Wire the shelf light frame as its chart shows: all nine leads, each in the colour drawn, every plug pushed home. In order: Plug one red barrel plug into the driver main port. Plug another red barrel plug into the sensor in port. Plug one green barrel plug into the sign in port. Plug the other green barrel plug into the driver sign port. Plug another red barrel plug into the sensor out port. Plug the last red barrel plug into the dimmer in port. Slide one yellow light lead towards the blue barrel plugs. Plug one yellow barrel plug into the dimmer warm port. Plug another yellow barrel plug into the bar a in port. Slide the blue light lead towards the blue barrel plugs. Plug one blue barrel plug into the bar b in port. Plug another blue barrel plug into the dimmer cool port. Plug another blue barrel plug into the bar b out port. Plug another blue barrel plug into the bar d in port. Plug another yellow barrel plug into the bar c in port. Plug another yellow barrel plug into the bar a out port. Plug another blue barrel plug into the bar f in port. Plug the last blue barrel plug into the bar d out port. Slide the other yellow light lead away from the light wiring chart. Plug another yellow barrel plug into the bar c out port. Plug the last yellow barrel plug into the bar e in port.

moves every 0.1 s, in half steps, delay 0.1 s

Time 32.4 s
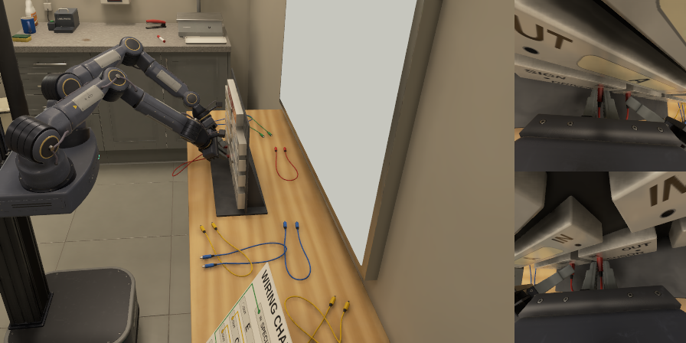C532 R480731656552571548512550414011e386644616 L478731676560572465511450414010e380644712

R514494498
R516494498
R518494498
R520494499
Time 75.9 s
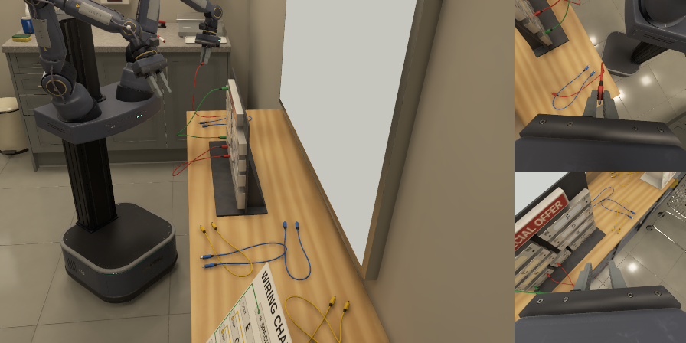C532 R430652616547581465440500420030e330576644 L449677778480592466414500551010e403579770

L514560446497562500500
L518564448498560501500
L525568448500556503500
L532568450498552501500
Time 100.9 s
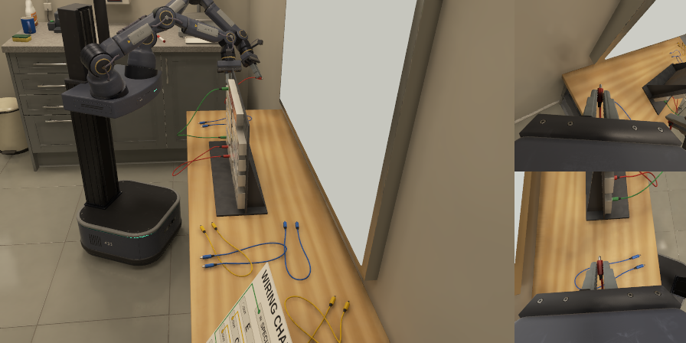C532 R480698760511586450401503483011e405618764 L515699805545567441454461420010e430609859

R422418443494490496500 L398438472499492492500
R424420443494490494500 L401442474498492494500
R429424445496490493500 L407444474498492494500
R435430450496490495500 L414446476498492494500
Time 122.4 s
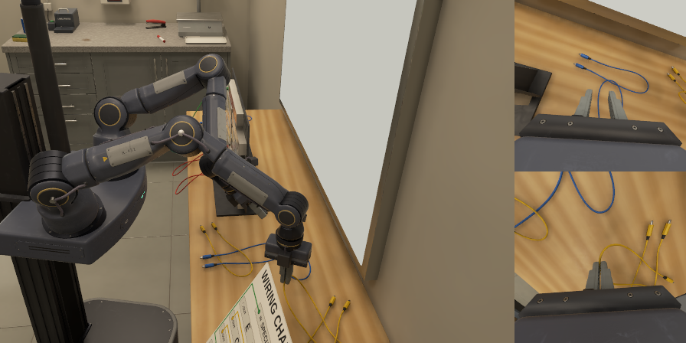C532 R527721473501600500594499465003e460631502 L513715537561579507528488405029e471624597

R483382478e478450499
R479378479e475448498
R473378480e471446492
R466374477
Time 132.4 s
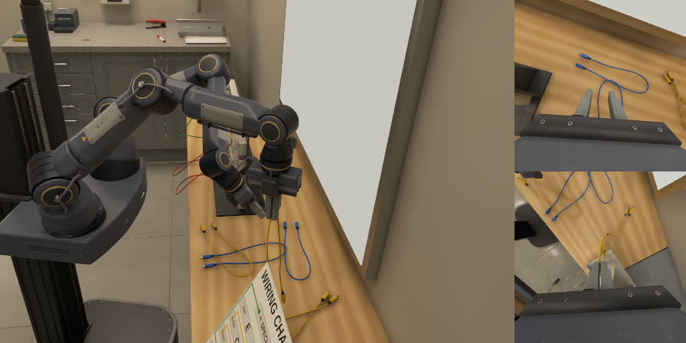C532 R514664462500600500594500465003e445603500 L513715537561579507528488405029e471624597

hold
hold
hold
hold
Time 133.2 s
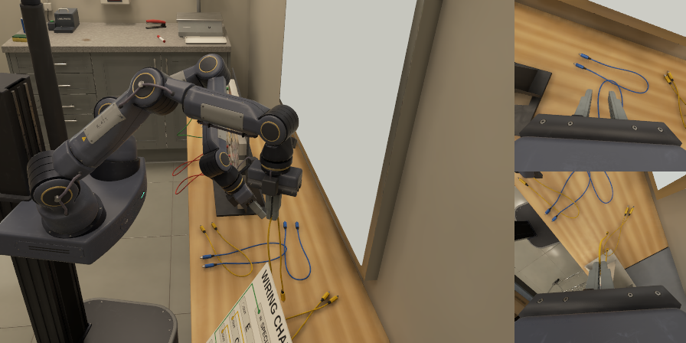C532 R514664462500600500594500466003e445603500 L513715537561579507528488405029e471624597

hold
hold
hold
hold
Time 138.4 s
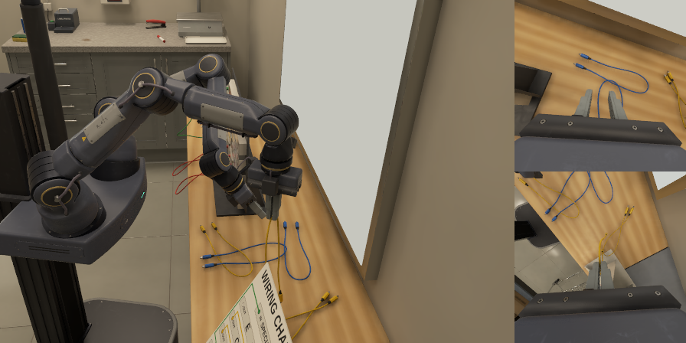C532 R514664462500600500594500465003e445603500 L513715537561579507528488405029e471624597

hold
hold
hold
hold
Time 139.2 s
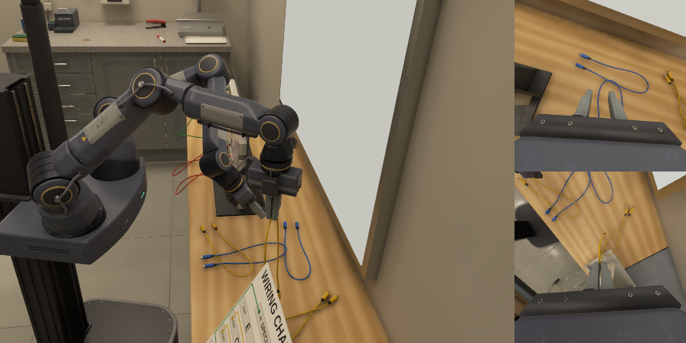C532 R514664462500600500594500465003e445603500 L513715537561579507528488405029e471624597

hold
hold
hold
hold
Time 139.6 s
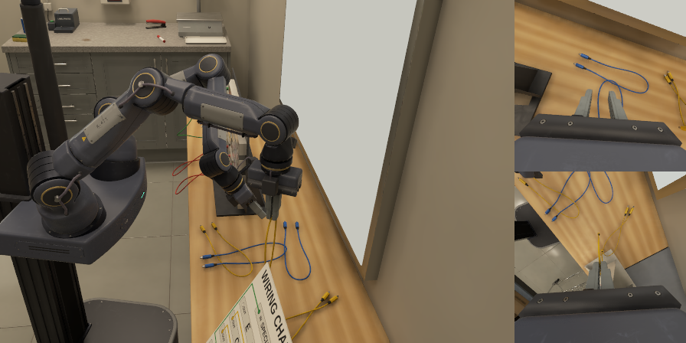C532 R514664462500600500594500466003e445603500 L513715537561579507528488405029e471624597

hold
hold
hold
hold
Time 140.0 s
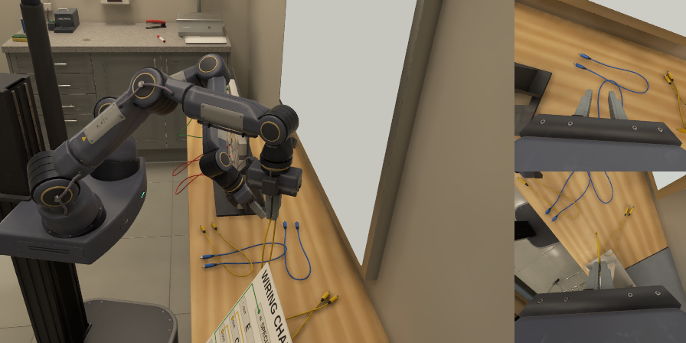C532 R514664462500600500594500465003e445603500 L513715537561579507528488405029e471624597

hold
hold
hold
hold
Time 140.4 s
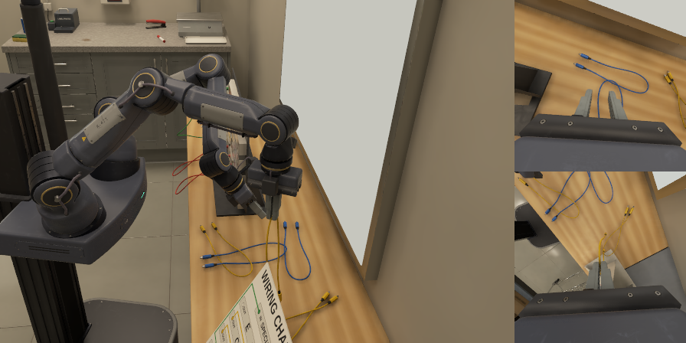C532 R514664462500600500594500465003e445603500 L513715537561579507528488405029e471624597

R517502508502512500500 L497480496500502500500
R541504516504526499500 L495458491502504498500
R557506520508542497500 L494430485501506496500e482464505
R557508520509552493500 L493410483503506493500e475454508
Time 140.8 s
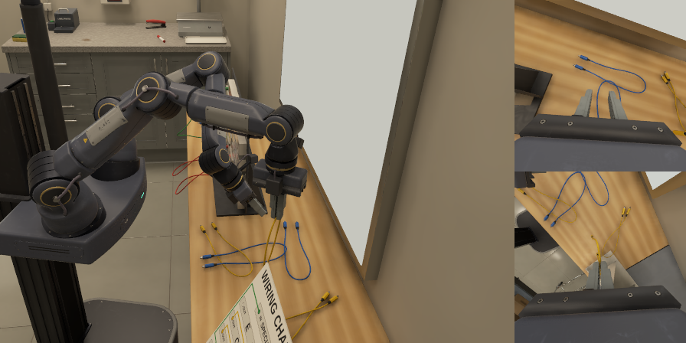C532 R518664464500600501590500457003e448607498 L513711536561579507526488404029e470621597

R536520525509552493500 L496392488503508493500e468446513
R509538531507544493500 L495386495505508493500e462444518
R484558541503528493500 L497384510505506493500
R465574550 L501390524503506493500
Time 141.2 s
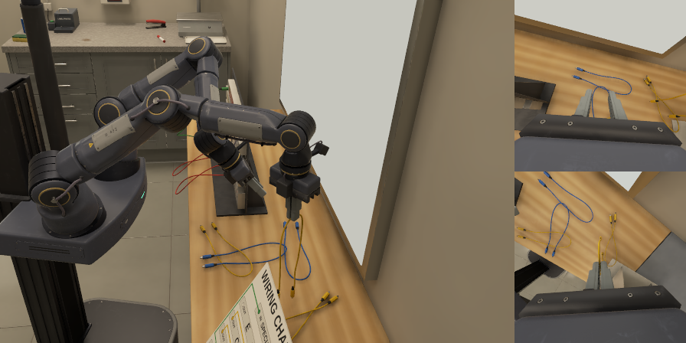C532 R527669469506600507569500428003e451612498 L512690534565576505520489403029e463610600

R454580559 L506394540503504495500
R447580564 L507398551503502495500
R445578567 L509406563504502497500e441462555
R444580571 L511410573504502497500e438468560
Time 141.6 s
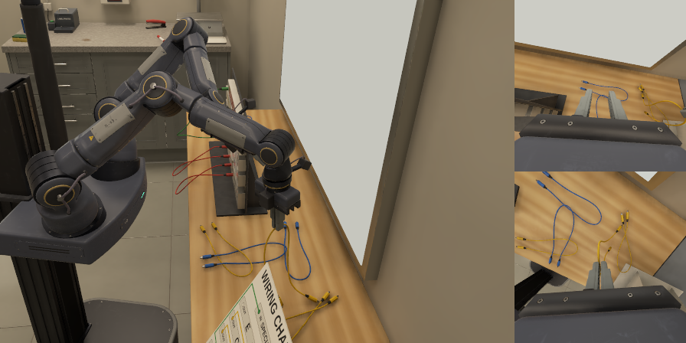C532 R518686481508599506566499425003e446609513 L513667541568573505517491402029e451598609

R444580571 L514418581504500497500
R444580571 L514420583504500497500
R444580571 L512422581504500497500
R444580571 L512422585504500497500
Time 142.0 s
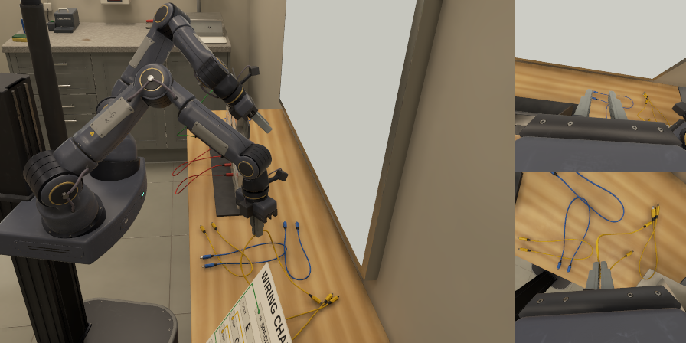C532 R507703496508599506566499425003e440610526 L516649558569572506516494401029e436591620

R445576567 L513434589504498499500
R445576567 L516446597504498501500
R452566558 L517476603505496503500
R459558548 L515508605503496506500
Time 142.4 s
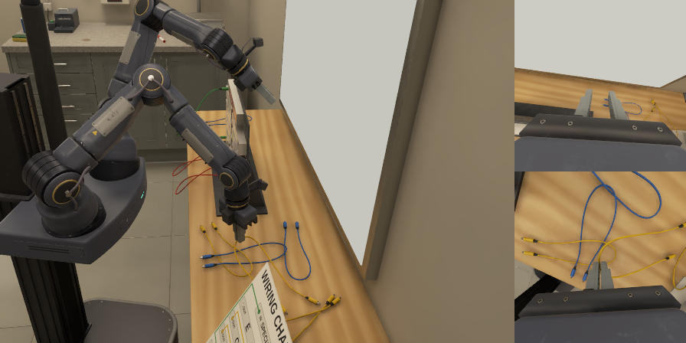C532 R495720511508600506566499425003e436614537 L519635577569571509516496401029e421586626

R464552544 L514542595501494508500
R464552546e497518519 L512566585501494508500
R464552546 L508578566501494508500
R464552544 L503576550501494508500
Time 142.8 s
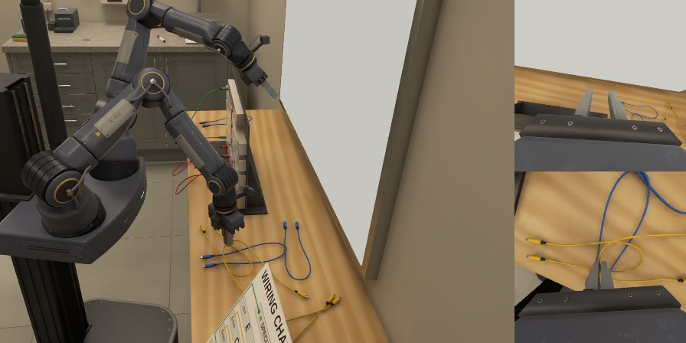C532 R487733521508600506566499425003e434618542 L522643598565575512520498402029e416586629

R469542535 L501556532501496506500e521520521
R475530526 L501534520501498504500e516516516
R486516514 L499516508
R494506503
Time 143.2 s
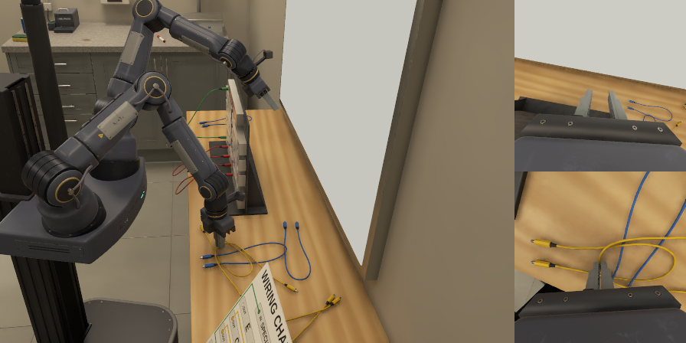C532 R481742529508600506566499425003e433622546 L523656607561578514523500403029e420590633

hold
hold
hold
hold
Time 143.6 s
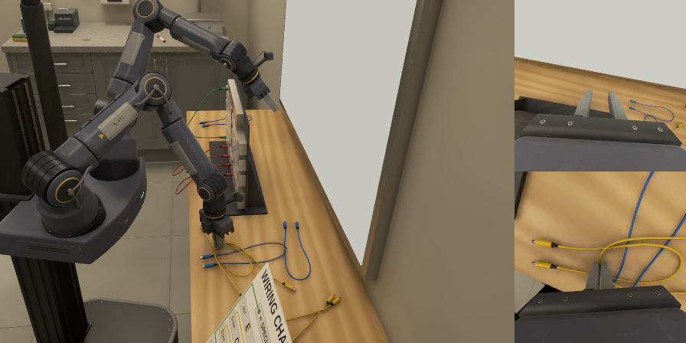C532 R480743529508600506566499425003e433622547 L523656607561578514523500403029e420590633

hold
L497498496
R497498496
hold
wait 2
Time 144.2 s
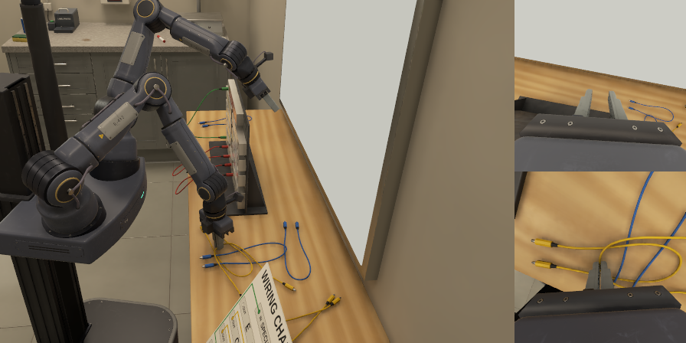C532 R480743529508600506566499425003e433622546 L523656607561578514523500403029e420590633

hold
R498500498500500500527
hold
hold
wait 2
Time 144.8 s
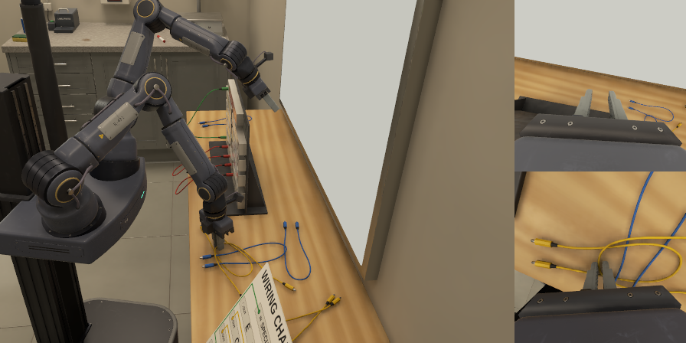C532 R480743529508600506566499425016e433622547 L523656607561578514523500403029e420590633

hold
R500486500 L496496486
R500466500 L495494466501502496500
R499446490502506498500 L495494436504506489500
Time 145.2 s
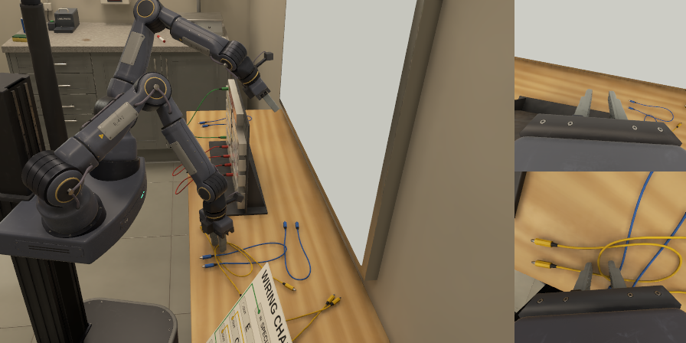C532 R480742529508600506566499425030e432622547 L523656606561578514523500403029e420590633

R498434474505518493500 L492492406506508483500
R500444458506534489500 L492490386505510479500
R502470443508546485500 L492490378507510477500
R502492433506552483500 L494494376505514477500e560516471
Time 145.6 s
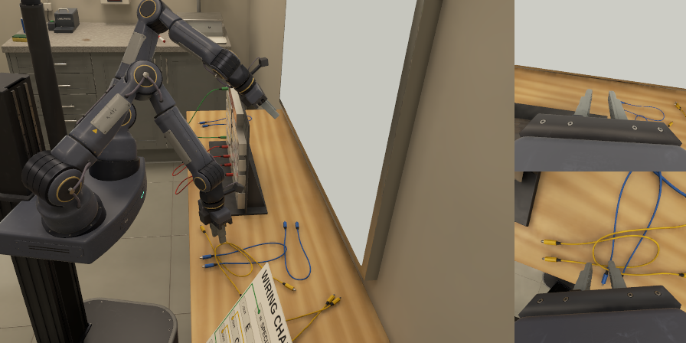C532 R480730524513599508555499417030e428612544 L523655588570570513518501402029e425589629

R504498429505556481500 L493498372505518479500e566522468
R504498433503556481500 L494506374505522481500e569526462
R506500430501556482500 L493514368506528483500e572530455
R509498434499556482500 L495526371504536485500e568534456
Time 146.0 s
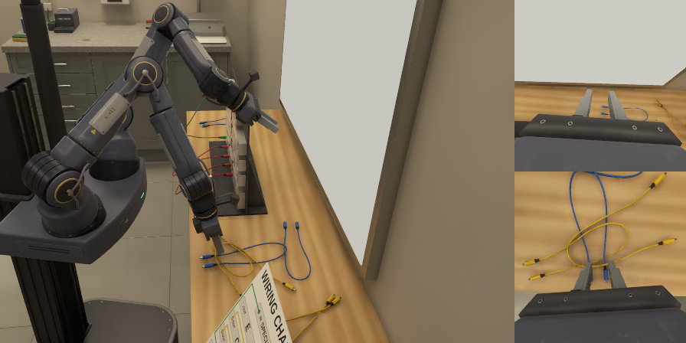C532 R482729510528596503518498402030e431608536 L522655561581558506506503400029e439593621

R512498442497556482500 L498536377505542489500e563538461
R516498445496558484500 L498546377507548491500e564546464
R521496448496558484500 L499554383507552493500e560552469
R523496450496558484500 L503568384508556497500e559560473
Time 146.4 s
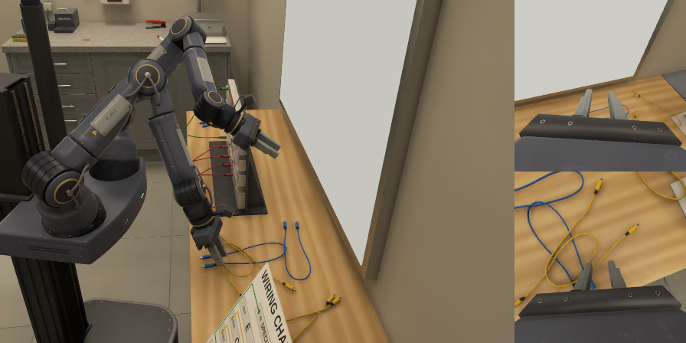C532 R485729497538592488476497403030e433610537 L522663534584551484477508403029e453601613

R523496452494558487500 L509578394508558501500e555564478
R526496456494558489500 L518586415511556506500
R528496456492558489500 L529602435517552518500
R525496462493552491500 L538596468518538524500e526530458
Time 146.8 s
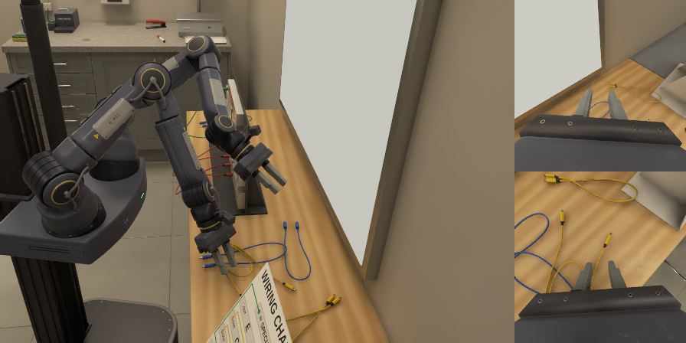C532 R490729487537587467437498423030e438609528 L525679512571554455440514421029e464614606

R522496469495544493500 L543576502516522524500e525538476
R519496475495538495500 L542562522516512524500e528558500
R513496480495532497500 L534550525515508520500e530570512
R510496484495522497500 L521536521512504516500e524560511
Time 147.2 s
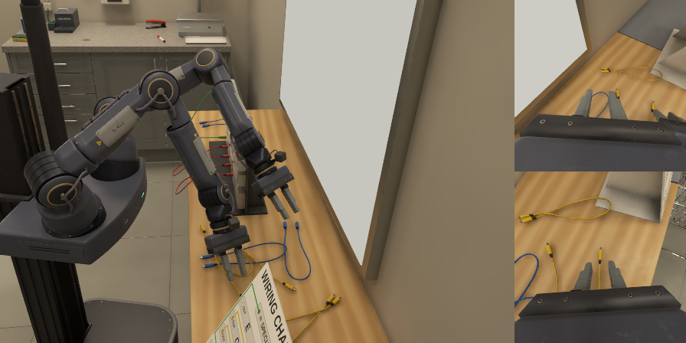C532 R496728480528583452414500449030e444610519 L534697510551571451424510436029e470622601

R505498491498512498500 L512520514
hold
L498498500500500500500
hold
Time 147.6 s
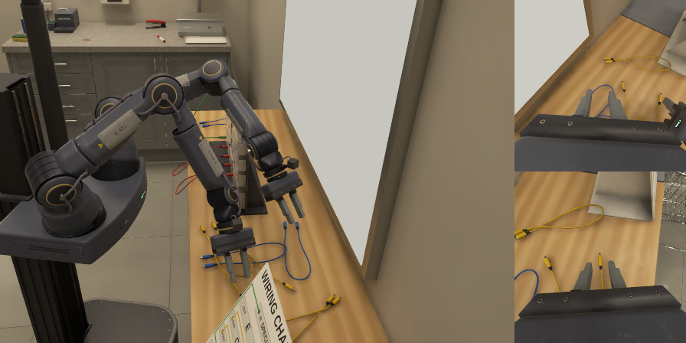C532 R497728478523582448409500459030e446611518 L537703513544577455422508438029e473630602

hold
hold
hold
R496498499500498498500 L487486506499496494500
R493498497 L472472516498492488500
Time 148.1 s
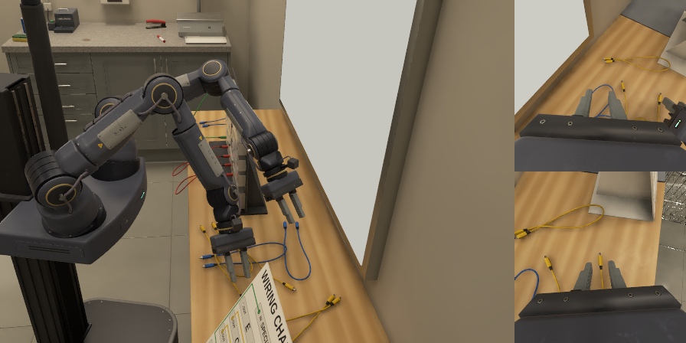C532 R497728478524582448409500458030e446611518 L537703513544577455422508437029e473630603

R490498497500496498500 L454450529497488482500
R490500497502494498500 L447436540497486476500e451416523
R490500499502494498500 L457424549492494475500
R490498499500494498500 L479430550489502479500
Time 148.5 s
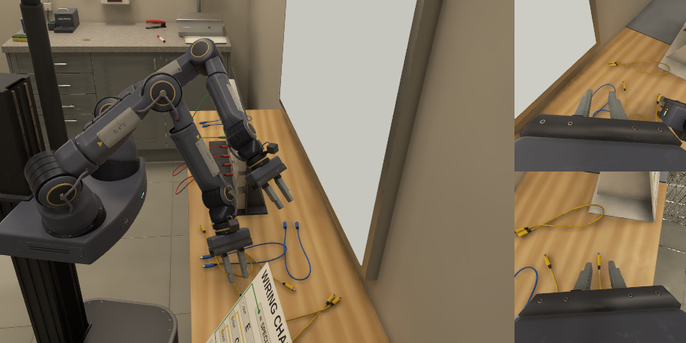C532 R496728478527582449411501455030e445611520 L527691519559568457430518431029e465615605

R497498505500498500500 L511480519493508497500
R503498504500504502500 L538536480500510516500e527530476
R508500501500506502500 L546562455505510523500e553566462
R508500501 L537570452509508523500e557584461
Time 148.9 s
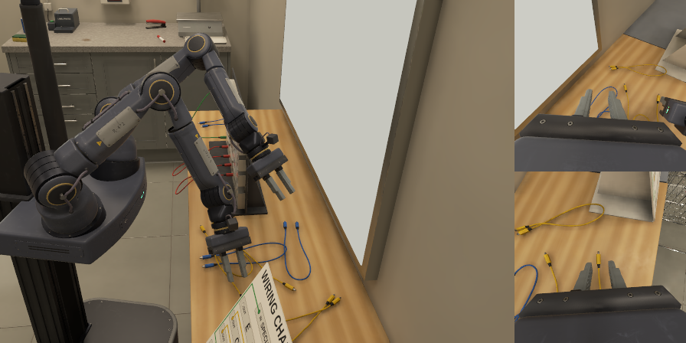C532 R496728478526582449411501455030e444611520 L531691521555568452426514435029e462612610

R505498503498504500500 L523560460509504519500
R500498502 L510542472506502513500
R500498502500502500500 L504522485503502508500
L501508494503500504500
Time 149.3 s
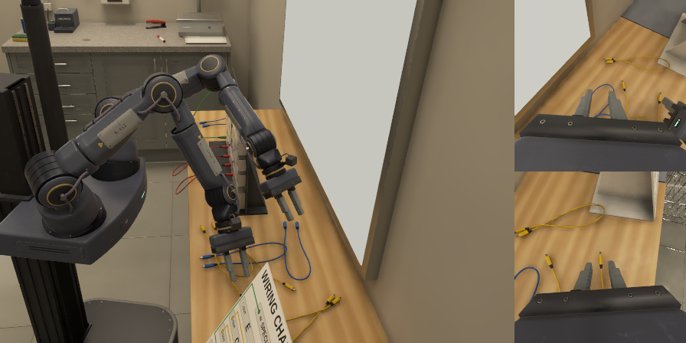C532 R497728479525582448410500457030e445611519 L536702514544577454422508438029e471626603

hold
hold
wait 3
L498500500
hold
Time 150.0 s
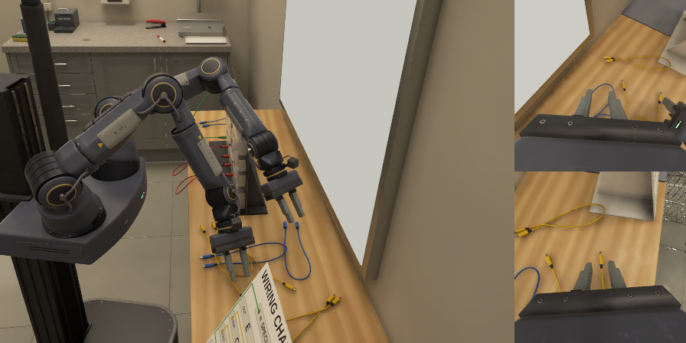C532 R497728479524582448410500457030e445611519 L537703514544578455422507438029e472628602

hold
L498498500
hold
L496494501500500498500
R496500499 L484480504499500492500
R495500497 L473458508498498484500
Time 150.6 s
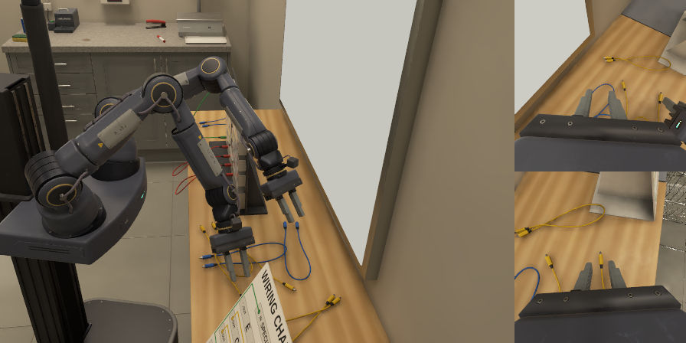C532 R497728479524582448410500457030e445611519 L536702514545577455422508437029e472628602

R493500493498498500500 L459430508499494478500
R493502493 L458406500503492479500
R495502495 L475396479508490489500
R497500496 L499416466510490503500
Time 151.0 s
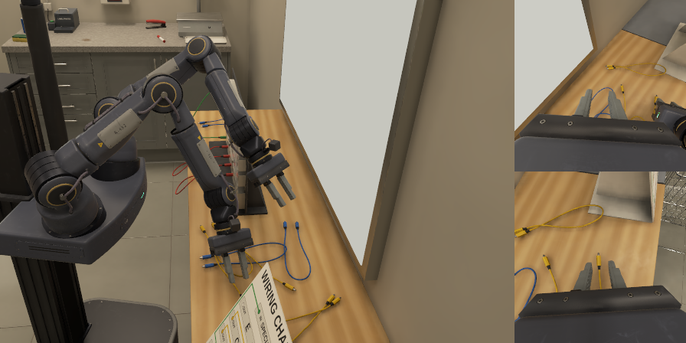C532 R496728478525581448410499457030e445612520 L529686515557570457427519435029e464611602

R500498500 L518492473506498515500
R503496506502502500500 L530570496499506520500
R503496508 L530602512494508517500
R501496506500502500500 L523596517494508511500
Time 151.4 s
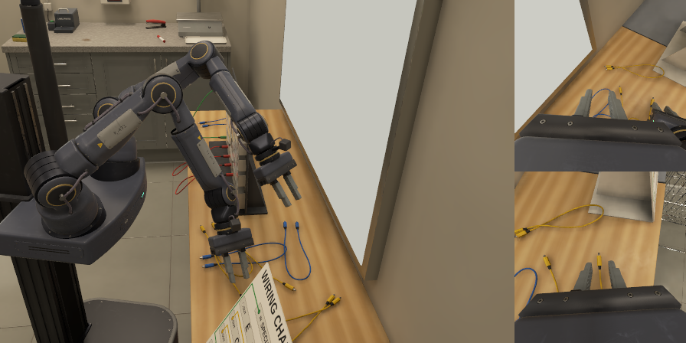C532 R497728478524582448410500457030e445612519 L534689511549577460425513435029e466614598

R498496502500502500500 L512568512495508505500
R498496502 L505542509496504503500
L501520504
L498504500498500500500
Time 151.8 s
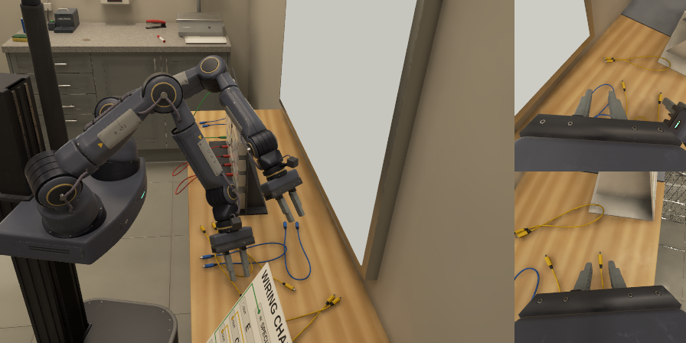C532 R497728479524582448409500458030e445611519 L537702514544578455422508438029e472627601

hold
hold
R498500498 L496496501
R499502496502500500500 L484486502501500496500
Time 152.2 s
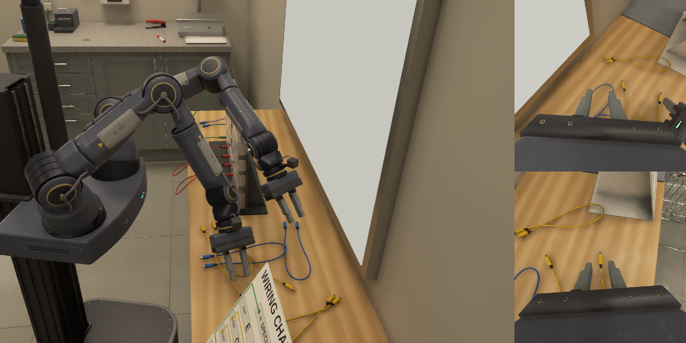C532 R497728479524582448409500458030e445611519 L537703514544577454422508438029e472627602

R499504492 L467470507503500490500
R499504490504498501500 L445448512503502481500
R498506488507496503500 L434434520502500475500
R499506490506496501500 L440430535499496476500
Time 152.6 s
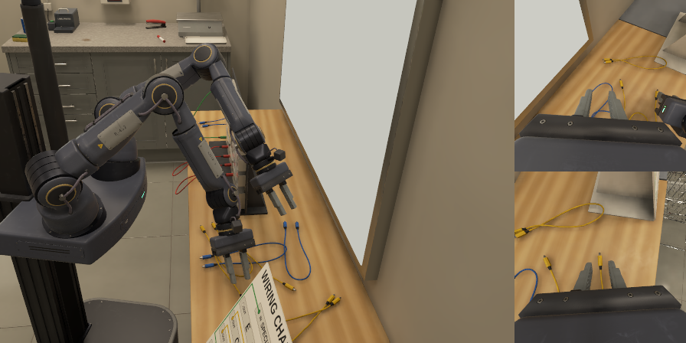C532 R497729477523583450410500457030e446611517 L529695516551573455423517438029e467617602

R499504492504498501500 L466446545492492485500
R498498502500500500500 L517492534488492502500
R499492510495502497500 L559544504491496520500e535544493
R497492510493502497500 L565570472499502524500e561580475
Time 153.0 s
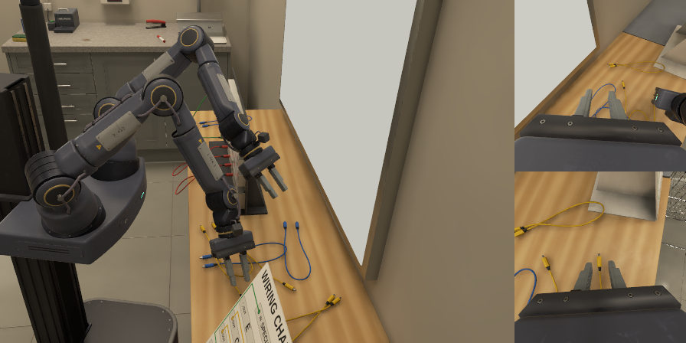C532 R497729477524584452410500456030e447611514 L526689522558568454427517434029e458605607

R497492508494502499500 L548568455505506521500
R495492507496502499500 L526550456506508515500
L512530472505506509500
L504514485
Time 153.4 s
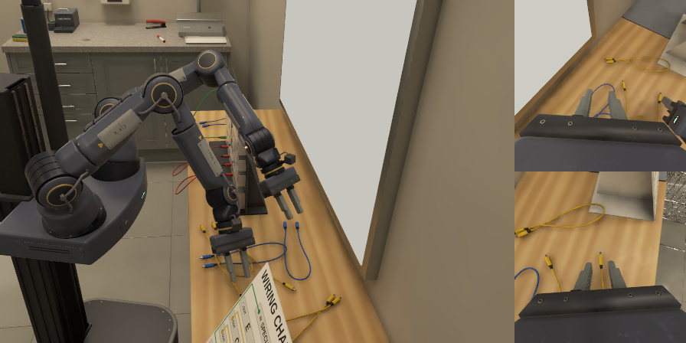C532 R497728479524582448409500458030e445611519 L536701515545577454423508437029e470622602

R498498500
hold
L498498500
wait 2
R501514492
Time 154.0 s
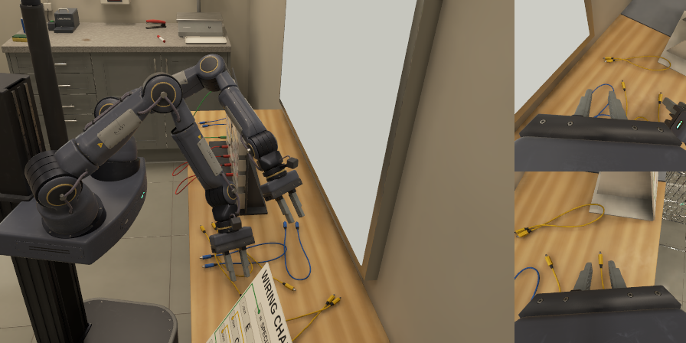C532 R497728479524582448409500458030e445611519 L537703514544577455422508438029e471625600

R506530485
R507544479
R509544480
R506540483
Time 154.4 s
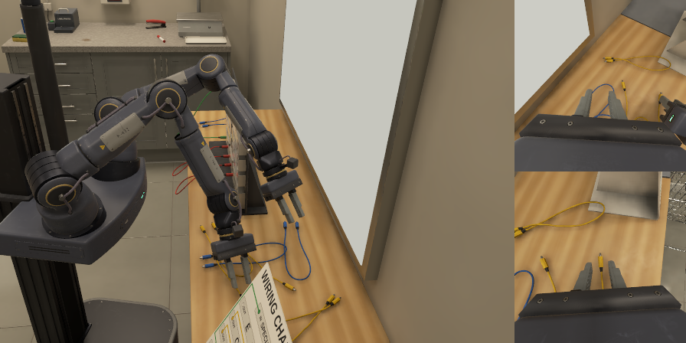C532 R498733476524582448409500458030e448616519 L537703514544577455422508438029e471625600

R504530487e518530497
R501522492e514524498
R501518494500500498470e510520499
R500510498
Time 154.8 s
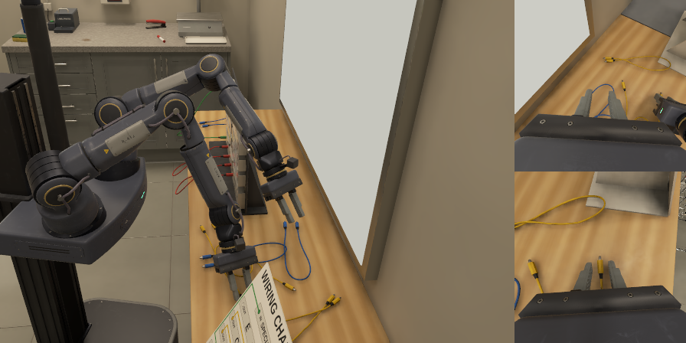C532 R500741473524582448409500458030e452623519 L537703514544577455422508438029e471625600

hold
R498498500
hold
hold
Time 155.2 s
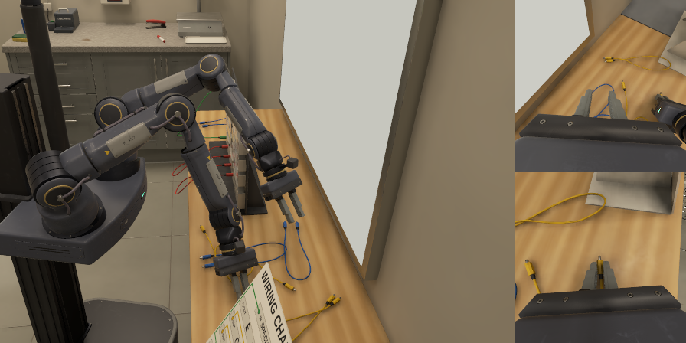C532 R500742473525582448409501458011e452625520 L537703514544577455422508438029e471625600

R496496501 L498496498500500502500
R492480503500498500500 L500484488503498506500
R485464508500496500500 L504468473504496512500
R476454514504492497500 L502452447505490521500
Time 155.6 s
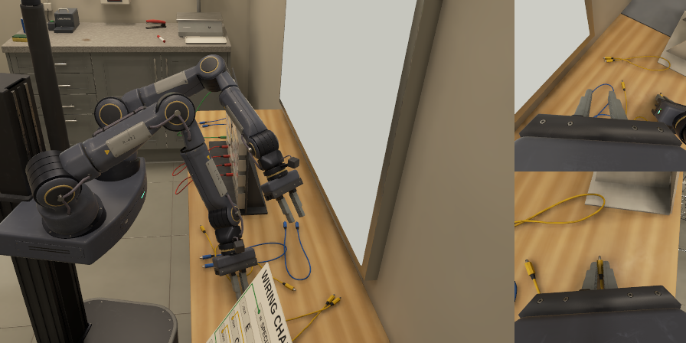C532 R499741473525582448410500457011e452623520 L537702513543579455423507437029e472626600

R466454517505488495500 L498458432506486527500
R447458526511478492500 L483502426503484522500
R429464537517468489500 L474558435501482510500
R417470542520464487500e410548648 L469590456500484498500
